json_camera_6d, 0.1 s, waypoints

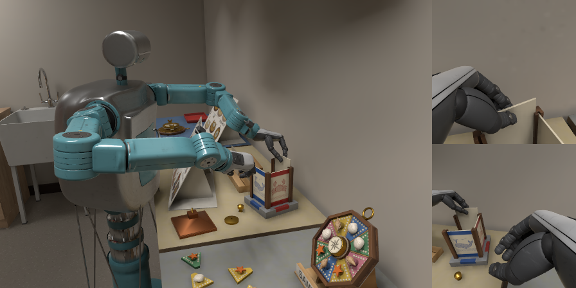R 61 83 995, -6 45 89, 99 -8 11, 15, tips 15 32 124, 21 61 125, 4 62 126. L 248 54 1267, 35 91 -22, -90 27 -35, 0, tips 16 -41 124, 21 -54 126, 5 -53 125. Base. Camera 648, -4 -95 -32
{"right": {"position": [0.061, 0.083, 0.995], "rotation": [-0.117, -0.889, 0.443, 0.991, -0.076, 0.110], "gripper": 0.015, "thumb": [0.015, 0.032, 0.124], "index": [0.021, 0.061, 0.125], "middle": [0.004, 0.062, 0.126]}, "left": {"position": [0.248, 0.054, 1.267], "rotation": [0.261, -0.319, -0.911, -0.898, 0.266, -0.350], "gripper": 0.000, "thumb": [0.016, -0.041, 0.124], "index": [0.021, -0.054, 0.126], "middle": [0.005, -0.053, 0.125]}, "base": [0.000, 0.000, 0.000]}

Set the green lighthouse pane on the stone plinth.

{"right": {"position": [0.061, 0.083, 0.995], "rotation": [-0.108, -0.889, 0.444, 0.992, -0.070, 0.102], "gripper": 0.015, "thumb": [0.015, 0.032, 0.124], "index": [0.021, 0.061, 0.125], "middle": [0.004, 0.062, 0.126]}, "left": {"position": [0.248, 0.084, 1.277], "rotation": [0.260, -0.320, -0.911, -0.898, 0.266, -0.350], "gripper": 0.001, "thumb": [0.019, -0.061, 0.116], "index": [0.020, -0.043, 0.121], "middle": [0.005, -0.046, 0.122]}, "base": [-0.001, 0.000, 0.000]}
